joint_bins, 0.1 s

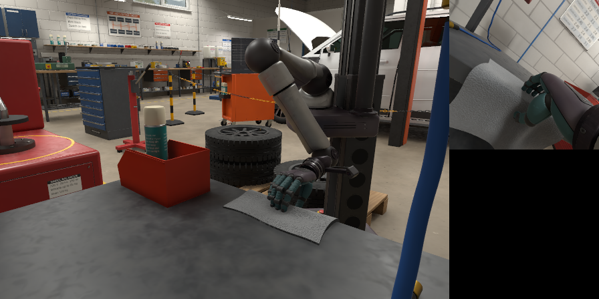R joints -46 77 33 116 15 -94 -28, 250 464 -8, 44 45 -78, 55 55 63, 53, tips 15 13 124, 21 80 125, 4 81 125, -13 81 122, -28 83 109. Torso joints 482. Camera 430 1182 346, -3 -97 -26, -100 3 0

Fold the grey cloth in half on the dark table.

128 128 128 128 128 128 128 139 128 128 128 128 128 128 128 128 128 128 128 128 128 128 128 128
